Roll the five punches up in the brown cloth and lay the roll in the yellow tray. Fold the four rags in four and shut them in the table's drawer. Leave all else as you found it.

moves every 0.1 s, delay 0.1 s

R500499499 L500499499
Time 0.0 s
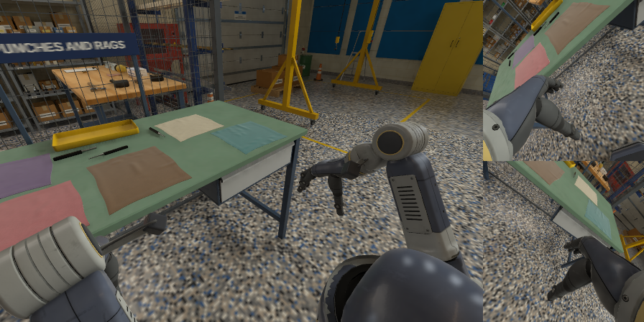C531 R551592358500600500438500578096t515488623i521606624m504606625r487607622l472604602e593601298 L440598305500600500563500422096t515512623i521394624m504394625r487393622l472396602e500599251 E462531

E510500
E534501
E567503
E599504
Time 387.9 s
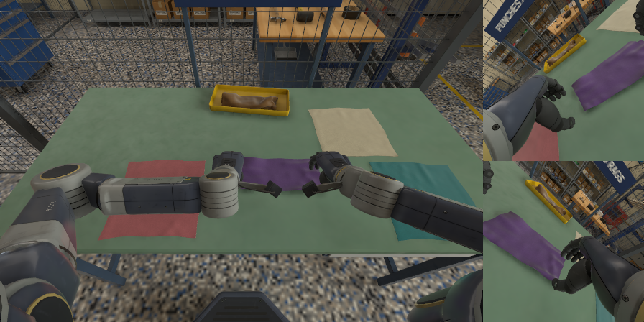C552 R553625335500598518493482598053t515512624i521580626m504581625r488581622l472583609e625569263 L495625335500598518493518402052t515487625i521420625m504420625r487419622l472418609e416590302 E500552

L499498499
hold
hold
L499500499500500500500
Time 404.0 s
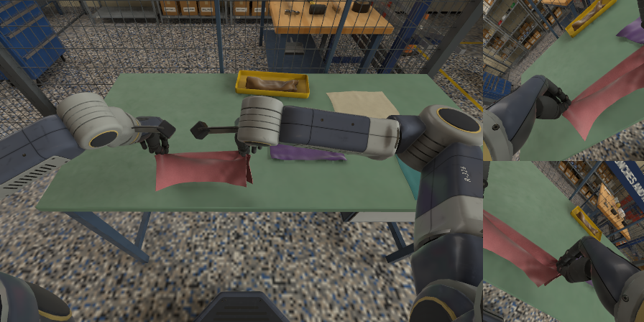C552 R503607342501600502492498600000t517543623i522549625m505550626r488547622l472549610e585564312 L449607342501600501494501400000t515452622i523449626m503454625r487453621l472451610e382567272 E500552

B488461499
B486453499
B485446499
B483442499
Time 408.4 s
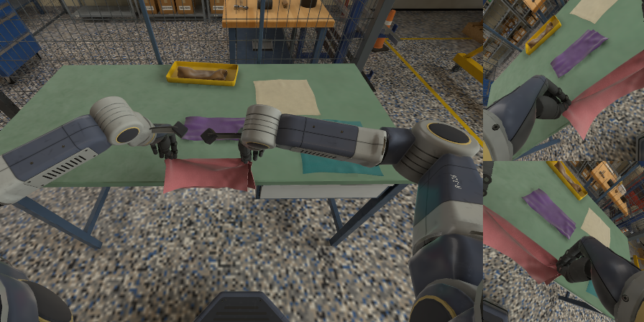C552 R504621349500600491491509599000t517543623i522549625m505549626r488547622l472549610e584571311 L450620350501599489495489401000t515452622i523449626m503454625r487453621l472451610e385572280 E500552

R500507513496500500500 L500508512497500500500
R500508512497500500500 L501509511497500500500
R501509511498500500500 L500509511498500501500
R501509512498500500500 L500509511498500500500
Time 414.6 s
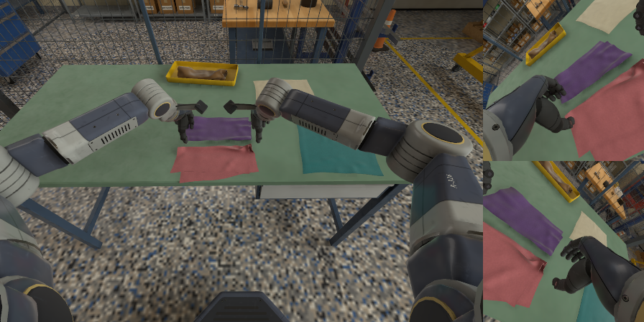C552 R513625379500600497491503600052t515514624i521580626m504581625r487581622l473583609e582571311 L456625378500600497495497400052t515486624i521420625m504419625r488419621l472417609e398572296 E500552

R500499498
hold
hold
L497502495500499500500t500495501i500504501m500505500r500504500l500503500
L493506490r500505500l500504500
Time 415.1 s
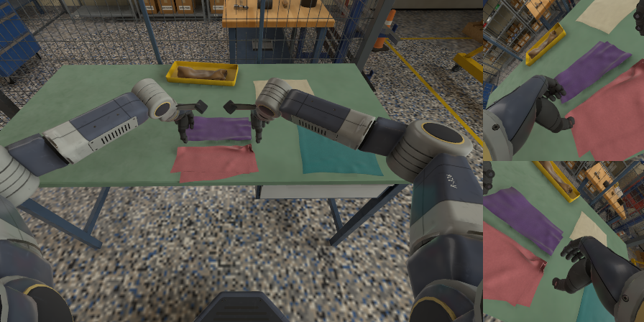C552 R513625379500600497491503600052t515514624i521580626m504581625r487581622l473583609e582571311 L456625378500600497495497400051t515486624i521420625m504420625r488419621l472417609e398572296 E500552

L490509485501498500500t500495500i500505500m500505500l500504500
L488510482501497500500m500501500r500504500l500505500e489505487
L487511482501497500500t501488498i500507499m500504499
L487511483501497500500t500496500i500503500m500502500
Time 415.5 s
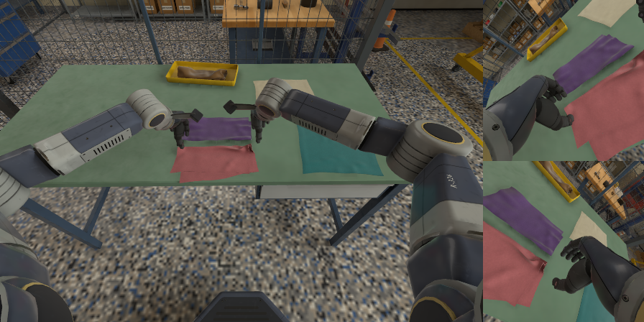C552 R513625379500600497491503600052t515514624i521580626m504581625r487581622l473583609e582571311 L450630371500600498499498400038t515479624i521427625m504425625r488426621l472424609e393575290 E500552

L488512482501497500500t501488498i500507499m500504499
L489513483501497500500t500505500i500498500m500500501
L491516485501498501500
L493518489t499508501m500499500e496508490
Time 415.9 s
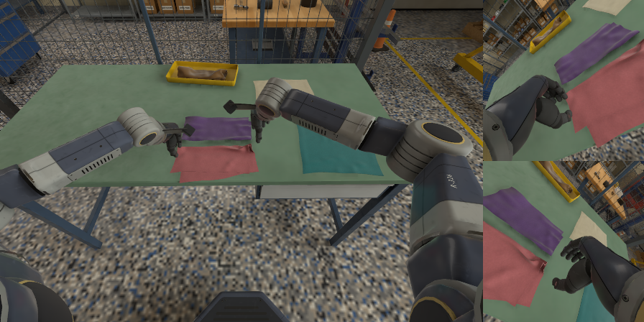C552 R513625379500600497491503600052t515514624i521580626m504581625r487581622l473583609e582571311 L446635365500600500503500400030t516474623i521430625m504428625r488426621l472425609e389580282 E500552

L495517492500499500500e498505494
L497514495e500506496
L499508497e501505498
Le501502501
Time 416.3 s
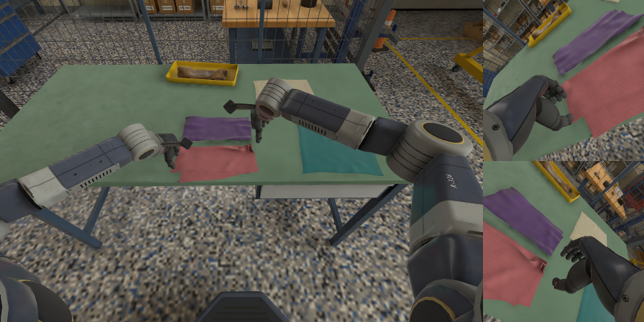C552 R513625379500600497491503600052t515514624i521580626m504581625r487581622l473583609e582571311 L443642362500600500504500400038t515480624i521427625m504427625r488426621l472425609e388582280 E500552

hold
hold
L501501499
L501504499
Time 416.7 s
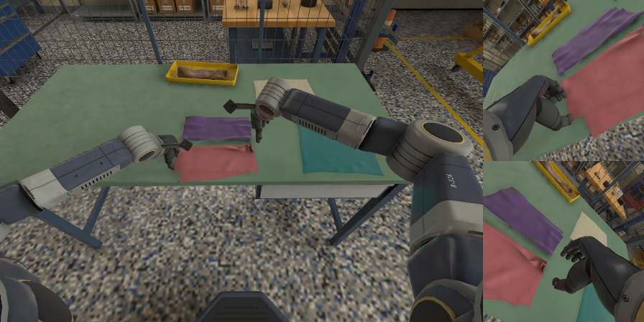C552 R513625379500600497491503600052t515514624i521580626m504581625r487581622l473583609e582571311 L443642362500600500504500400038t515480624i521427625m504427625r488426621l472425609e388582280 E500552

L500506499
L500506499
L500505499
L501505499
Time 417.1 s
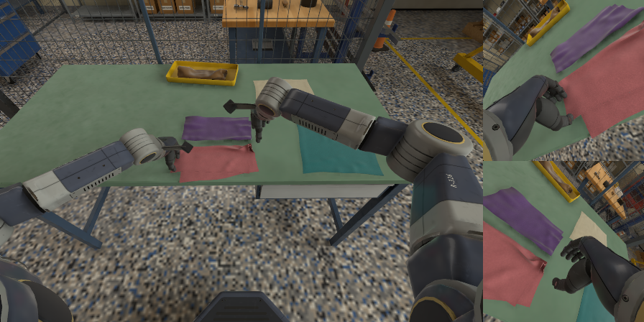C552 R513625379500600497491503600052t515514624i521580626m504581625r487581622l473583609e582571311 L443645362500600500504500400038t515480624i521427625m504427625r488426621l472425609e389584279 E500552

hold
hold
Lt501499500
hold
Lt501496500i501503500m500504500r500504500l500504500
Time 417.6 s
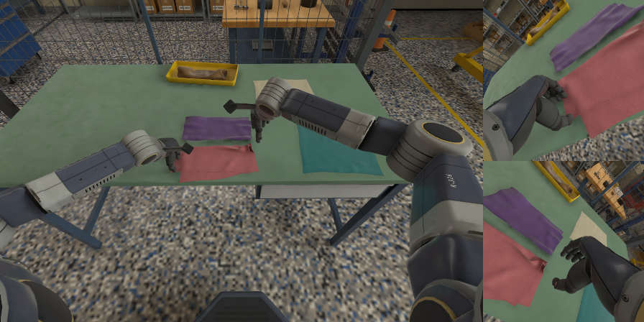C552 R513625379500600497491503600052t515514624i521580626m504581625r487581622l473583609e582571311 L443646362500600500504500400037t515480624i521427625m504427625r488426621l472425609e389584280 E500552

Lt500495500
Li500503500m500504500r500504500l500504500
Lt500496500i500503500m500504500r500504500l500505500
Lt500497500i500503500m500504500r500504500l500505500
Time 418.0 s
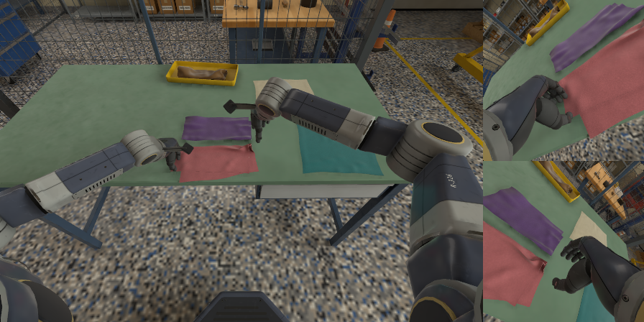C552 R513625379500600497491503600052t515514624i521580626m504581625r487581622l473583609e582571311 L444646362500600500504500400029t515475624i521430625m504432625r488431621l472430609e389584280 E500552

Lt500497500i500503500m500504500r500504500l500505500
Lt500497500i500503500m500504500r500504500l500506500
Lt500496500i500503500m500504500r500504500l500506500
Li500503500m500504500r500504500l500506500
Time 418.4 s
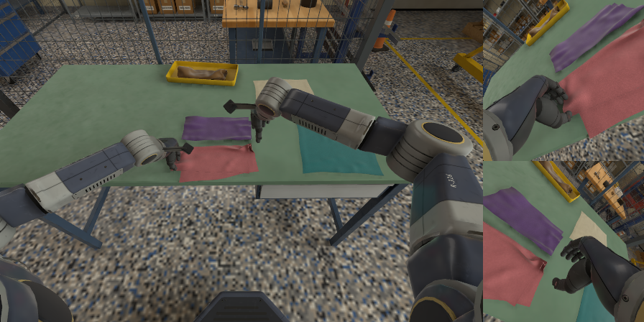C552 R513625379500600497491503600052t515514624i521580626m504581625r487581622l473583609e582571311 L444646362500600500504500400022t515472624i521434625m504437625r488436621l472437609e389584280 E500552

Lt500496500i500503500m500504500r500504500l500506500
Lt500496500i500503500m500504500r500504500l500506500
Li500503500m500505500r500504500l501506500
Lt501496500i500503500m500505500r500504500l501506500
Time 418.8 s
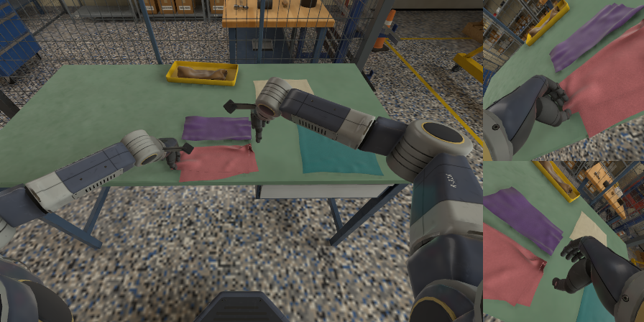C552 R513625379500600497491503600052t515514624i521580626m504581625r487581622l473583609e582571311 L444646362500600500504500400012t514468624i521438625m504443625r488442621l472445610e389584280 E500552

Lt501496500i500503500m500505500r500504500l500506500
Lt500496500i500503500m500505500r500504500
Lt500496500i500503500m500505500r500505500
Lt500496500i500503500m500505500r500505500
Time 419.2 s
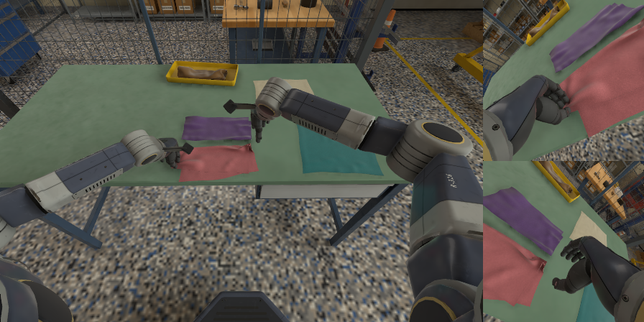C552 R513625379500600497491503600052t515514624i521580626m504581625r487581622l473583609e582571311 L444646362500600500504500400003t515463624i521441625m504449625r488447622l472450610e389584280 E500552

Lt500496500i500503500m500505500r500505500
Lt500495500i500504500r500505500l501501500
Lt500494500i500504500
Lt501498499i500505500
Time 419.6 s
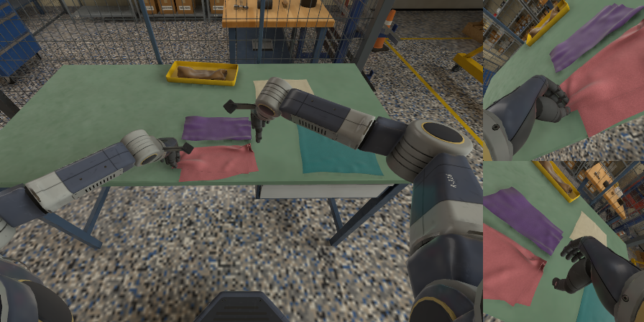C552 R513625379500600497491503600052t515514624i521580626m504581625r487581622l473583609e582571311 L444645362500600500504500400000t514462625i521443626m503450627r488453622l473451610e389584280 E500552

Li500506500
Li500507500
Li500507499
Lt500495499i499503499m501503499
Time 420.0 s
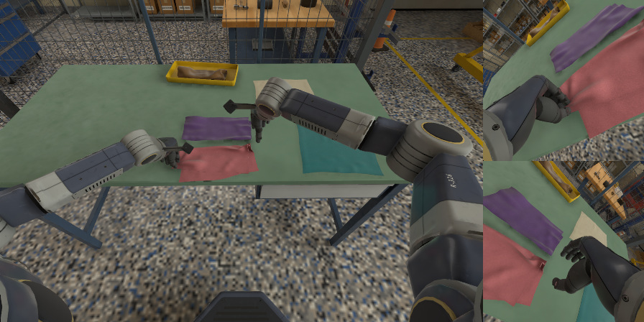C552 R513625379500600497491503600052t515514624i521580626m504581625r487581622l473583609e582571311 L444646362500600501504501400000t515464625i522448626m504451626r488453622l473451610e389584280 E500552

Lt501490497i499504498m501504498
Lt501486496i499506497m501505497
hold
hold
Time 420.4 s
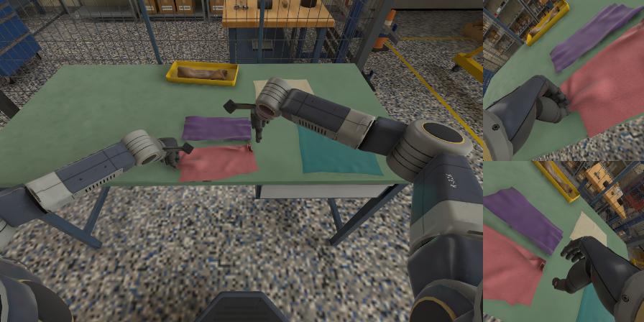C552 R513625379500600497491503600052t515514624i521580626m504581625r487581622l473583609e582571311 L444646362500600500504500400000t515463625i521448626m504451626r488453622l473451610e389584280 E500552

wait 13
L500499498
L500495498
L501490498
L501488497
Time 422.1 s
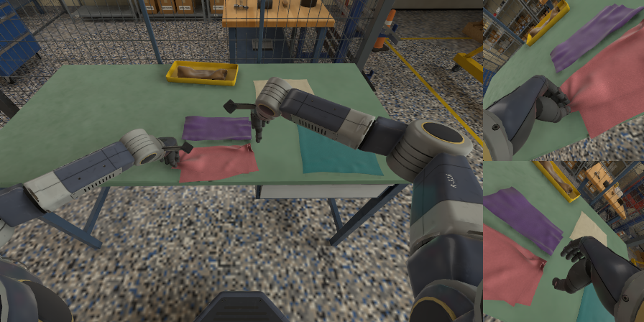C552 R513625379500600496491504600052t515514624i521580626m504581625r487581622l473583609e582571311 L444643362500600500504500400000t515462625i521447626m504451626r488453622l473451610e389583279 E500552

L501489497
L501490498
hold
hold
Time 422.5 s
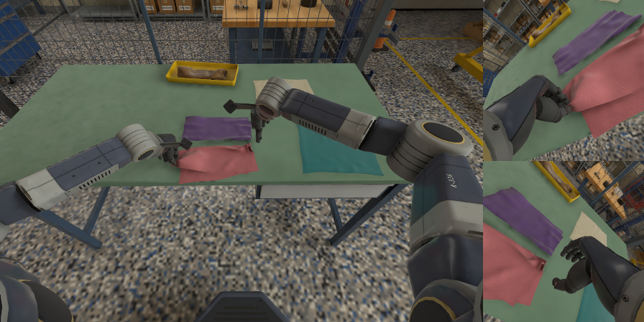C552 R513625379500600497491503600052t515514624i521580626m504581625r487581622l473583609e582571311 L444640361500600500504500400000t515462625i521447626m504451626r488453622l473451610e388582279 E500552

hold
hold
L501499497
L503499495
L504500494
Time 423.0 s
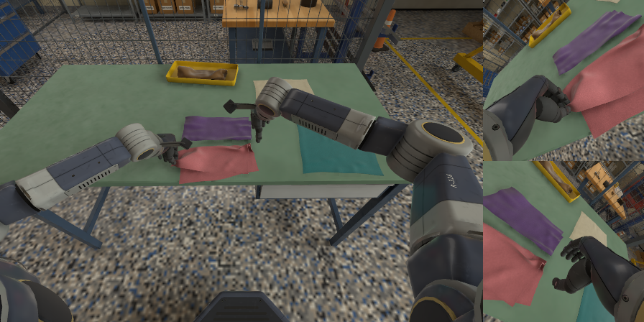C552 R513625379500600497491503600052t515514624i521580626m504581625r487581622l473583609e582571311 L444640361500600500504500400000t515462625i521447626m504451626r488453622l473451610e388582279 E500552

L504500493
L504500493
L504500493e500498501
L504501492
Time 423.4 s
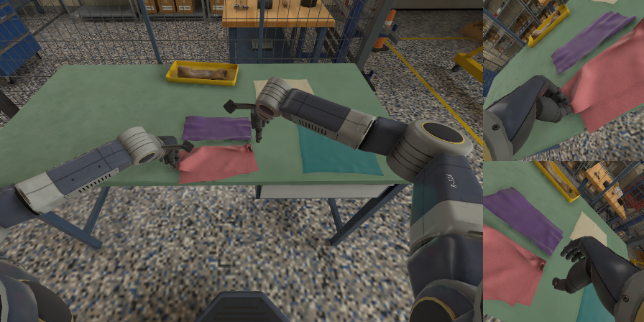C552 R513625379500600497491503600052t515514624i521580626m504581625r487581622l473583609e582571311 L446640358500600500504500400000t515462625i521447626m504451626r488453622l473451610e388582278 E500552

L505501492
L505502493
L504504495
L504505496
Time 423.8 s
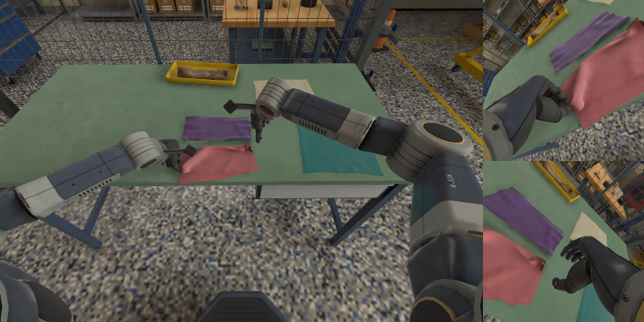C552 R513625379500600497491503600052t515514624i521580626m504581625r487581622l473583609e582571311 L447641356500600500504500400000t515462625i521447626m504451626r488453622l473451610e388583278 E500552

L504506496
L503505497
L502504498
hold
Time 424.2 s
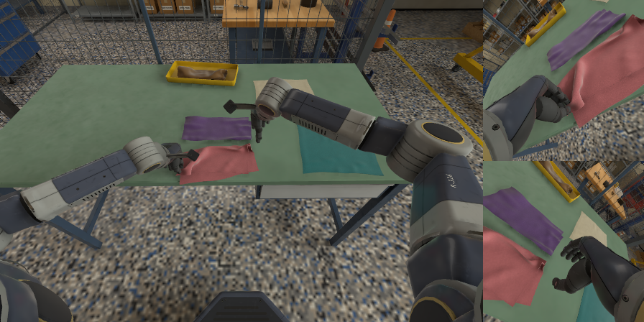C552 R513625379500600497491503600052t515514624i521580626m504581625r487581622l473583609e582571311 L449644355500600500504500400000t515462625i521447626m504451626r488453622l473451610e388585278 E500552

hold
hold
hold
L498499498
L496499497
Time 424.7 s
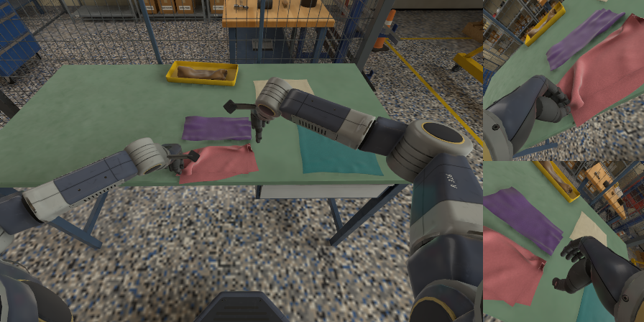C552 R513625379500600497491503600052t515514624i521580626m504581625r487581622l473583609e582571311 L448644354500600500504500400000t515462625i521447626m504451626r488453622l473451610e388585277 E500552

L495499496
L494498496
L494498496
L494500496
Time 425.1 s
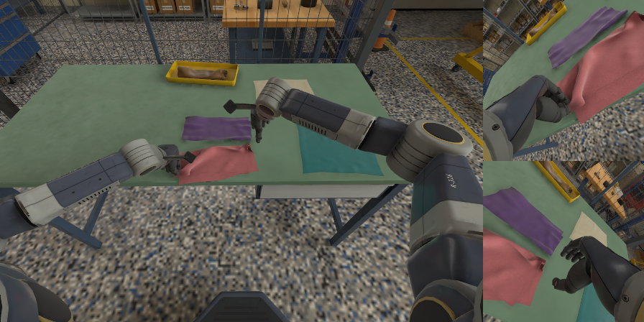C552 R513625379500600497491503600052t515514624i521580626m504581625r487581622l473583609e582571311 L445644353500600500504500400000t515462625i521447626m504451626r488453622l473451610e387585275 E500552

L496502497
L497503498
hold
hold
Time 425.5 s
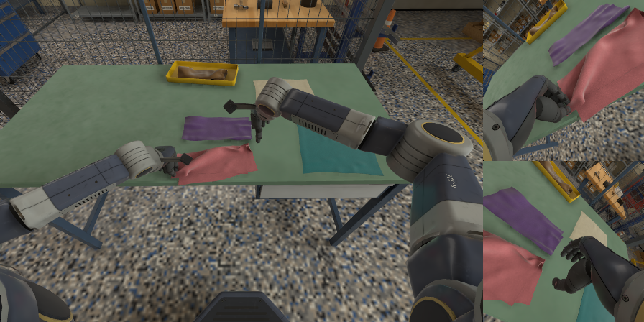C552 R513625379500600497491503600052t515514624i521580626m504581625r487581622l473583609e582571311 L444645353500600500504500400000t515462625i521447626m504451626r488453622l473451610e386585273 E500552

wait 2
L501499498t501490497i499505498m500504498r500498500l499498500
L501499497t500499498i500497499m499495499r499492500l499495500
L500500496t500508500i500487501m500485499r499480502l499483500
L500500496t500512500i500488500r500485501l500481500
L500499496i500489500m500488500r501492499
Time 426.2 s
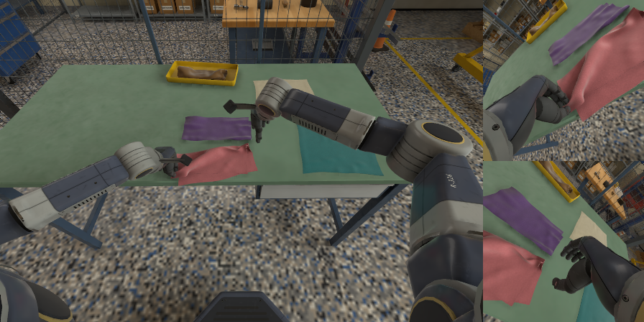C552 R513625379500600497491503600052t515514624i521580626m504581625r487581622l473583609e582571311 L444645352500600500504500400009t515465624i521440626m504442625r487440623l471441610e386585272 E500552

L500499496m500494500r501495499
L500499496
hold
L501499497e499496502
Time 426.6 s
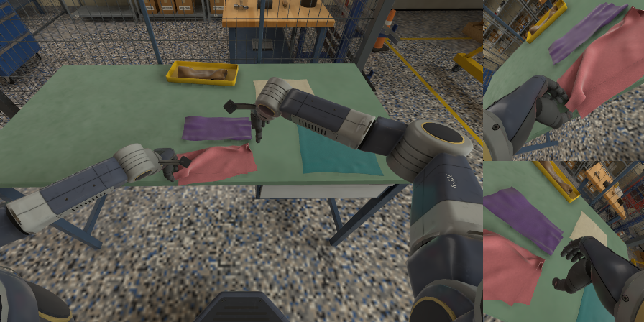C552 R513625379500600497491503600052t515514624i521580626m504581625r487581622l473583609e582571311 L444645350500600500504500400026t515474624i521433625m504433625r488433622l472431610e385586271 E500552

L501500497e500497502
hold
hold
L500499499
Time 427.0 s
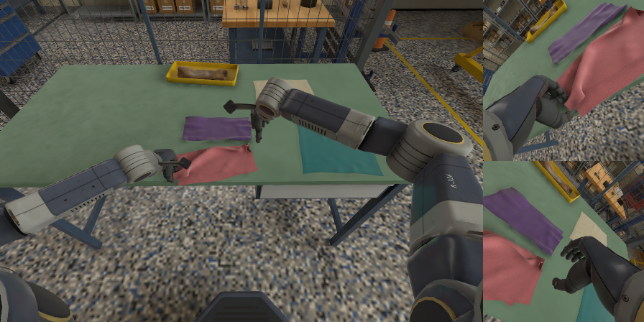C552 R513625379500600497491503600052t515514624i521580626m504581625r487581622l473583609e582571311 L444645350500600500504500400026t515474624i521432625m504433625r488432622l472431610e385585271 E500552

hold
L500498499t500504500i500496500m500496500r500496500l500495500
L500491498t500512500i500488500m500487500r500490500l500487500
L501482499t500512500i500488500r500489500
L503476504500501500500r500491500
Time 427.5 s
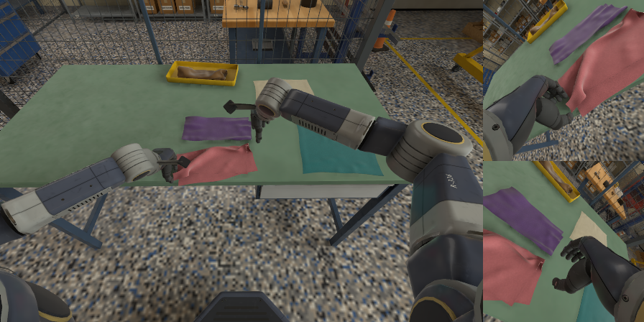C552 R513625379500600497491503600052t515514624i521580626m504581625r487581622l473583609e582571311 L444642350500600500504500400045t515483624i521423626m504423625r488424622l472420610e385583272 E500552

L506475509500502500500m500497500
L510478517500502500500e506485522
L513483523500502500500
L514485526500503500500
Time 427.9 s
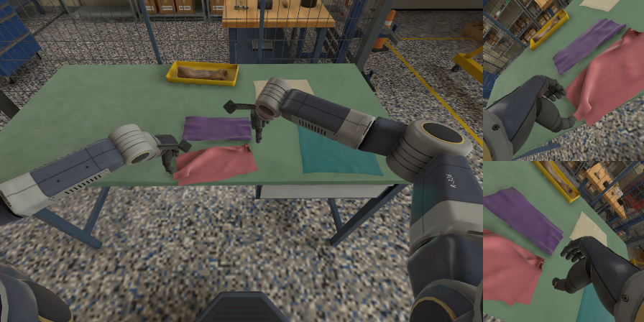C552 R513625379500600497491503600052t515514624i521580626m504581625r487581622l473583609e582571311 L448632359500600500501500400052t515486624i521420625m504420625r488419622l472418610e387578280 E500552

L513485525500503500500
L513485524501503500500
L513486524501503500500e514490522
L512488521
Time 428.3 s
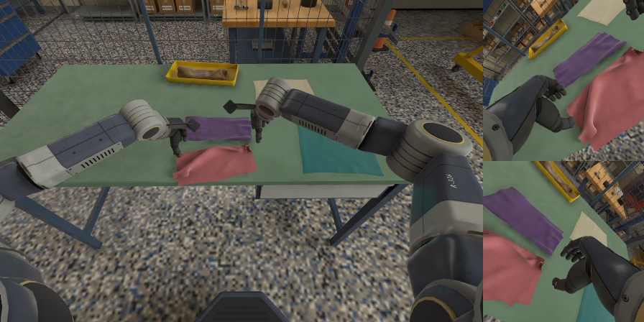C552 R513625379501600497491503600052t515514624i521580626m504581625r487581622l473583609e582571311 L454626370500600500496500400052t515486624i521420625m504420625r488419622l472418610e392573289 E500552

L509490516500501500500
L505494508
hold
L500499499501500500500
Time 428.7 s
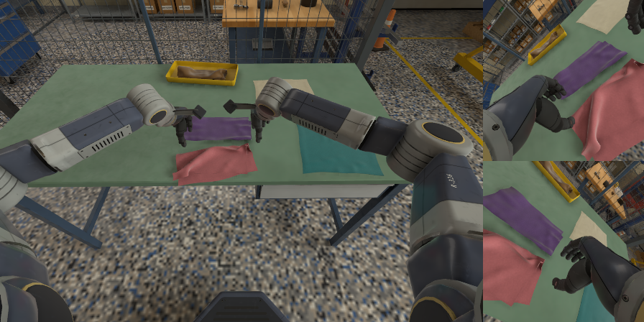C552 R513625379500600497491503600052t515514624i521580626m504581625r487581622l473583609e582571311 L455624373500600499495499400052t515486624i521420625m504420625r488419622l472418610e395572293 E500552

hold
hold
B501495500
B504486500
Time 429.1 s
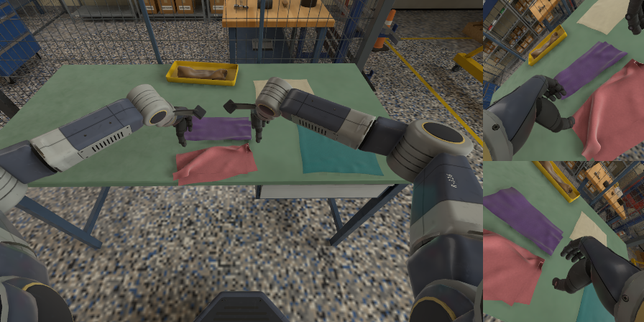C552 R513625379501600497491503600052t515514624i521580626m504581625r487581622l473583609e583571311 L456624373500600500495500400052t515486624i521420625m504420625r488419622l472418610e396572293 E500552

L502499499 B507475501
B510465501
B512457500
B513450500
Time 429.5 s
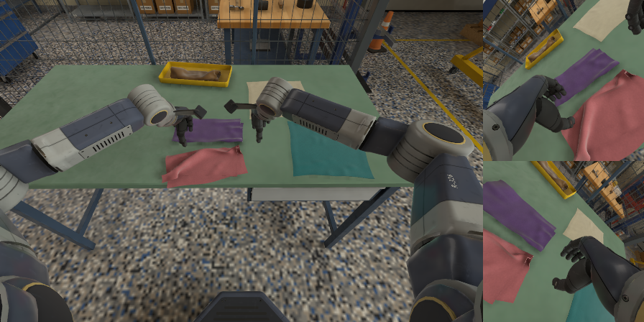C552 R514625379501600497491503600052t515513624i521580626m504581625r487581622l473583609e583571311 L456624373500600500495500400052t515486624i521420625m504420625r488419622l472418610e396572294 E500552

B515444501
B517439502
B517437501
B517436501
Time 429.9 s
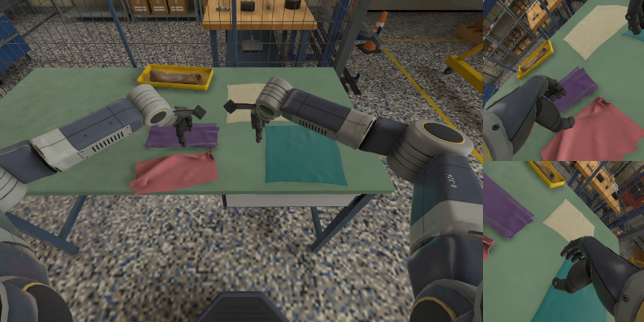C552 R513625379501600497491503600052t515513624i521580626m504581625r487581622l473583609e583571311 L456624373500600500495500400052t515486624i521420625m504420625r488419622l472418610e395572293 E500552

B517437501
B517439501
B516443501
B514448501
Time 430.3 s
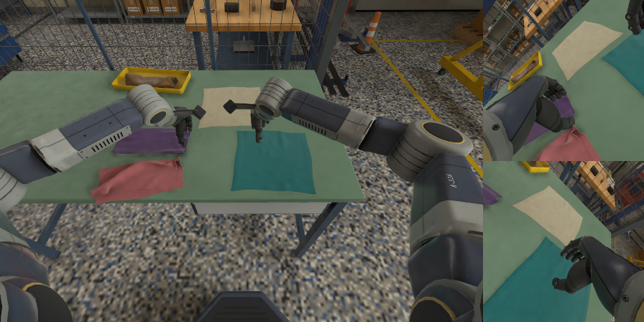C552 R513625379500600497491503600052t515513624i521580626m504581625r487581622l473583609e579571310 L455624373500600500495500400052t515486624i521420625m504420625r488419622l472418610e391572292 E500552

B512455501
B510463500
B507473500
B505483500
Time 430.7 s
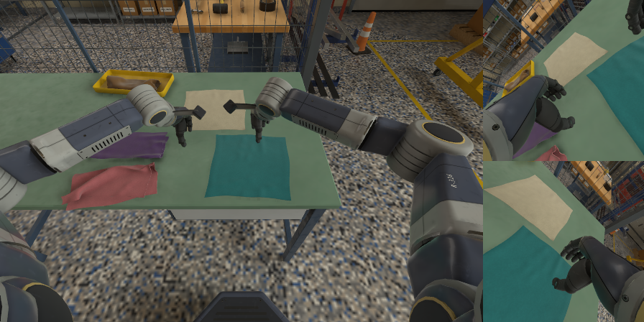C552 R513625379500600496491504600052t515513624i521580626m504581625r487581622l473583609e581571311 L455624373500600500495500400052t515486624i521420625m504420625r488419622l472418610e394572293 E500552

B502492500
hold
hold
hold
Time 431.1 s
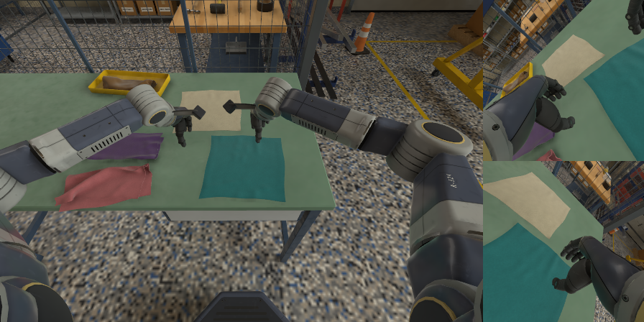C552 R513625379500600497491503600052t515513624i521580626m504581625r487581622l473583609e583571311 L455624373500600500495500400052t515486624i521420625m504420625r488419622l472418610e395572293 E500552

hold
hold
R509501491501501500500 L510501494500501500500
R516501481502501500500 L518502489501502500500
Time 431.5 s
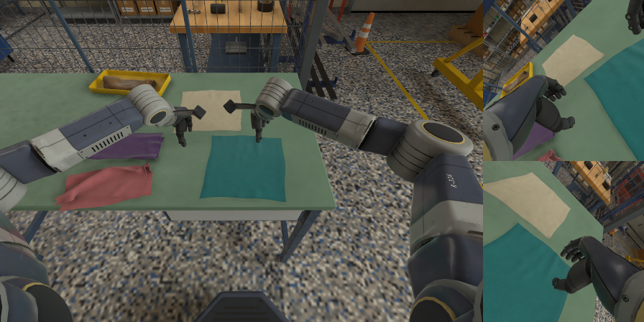C552 R516625376501600497492503600052t515513624i521580626m504581625r487581622l473583609e584571310 L458624372500600500495500400052t515486624i521420625m504420625r488419622l472418610e395572293 E500552

R522502476502502500500 L524503485
R525503474502502500500 L528504484501502500500
R526503473502502501500e528504481 L529505484501503500500e510503508
R525503473502502501500 L528504484502503500500e511502509
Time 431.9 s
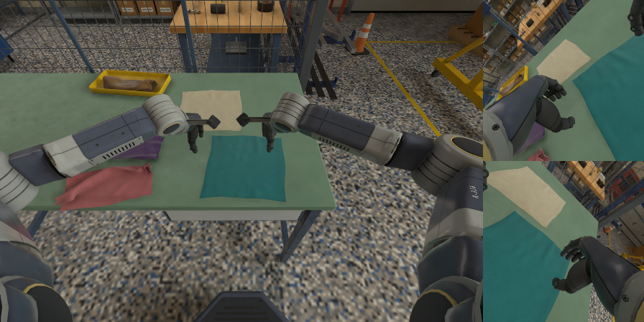C552 R526627366500600501495499600052t515513624i521580626m504581625r487581622l473583609e596574303 L469626366500600502491502400052t515486624i521420625m504420625r488419622l472418610e398574296 E500552

R522503476502502500500 L524503485
R518503480502502500500 L520504487501502500500
R510501488 L511502493
hold
